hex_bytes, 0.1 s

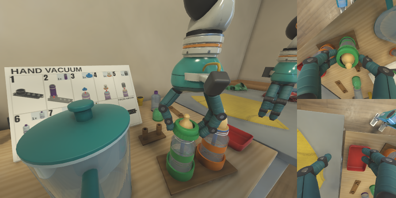R 399 149 295, 0 100 0, -79 0 -61, 76, tips 0 -47 146, 12 46 146, -12 46 147. L 89 139 192, 0 100 2, -99 0 16, 51, tips 0 38 145, 12 -30 146, -12 -30 146. Base. Head -5 21. Camera 1063, 0 35 94, 100 0 0

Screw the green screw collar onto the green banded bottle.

80080080080080080065D8008008008008008008008008008038087FB800800800B61800800800800800800800800800800800800800800
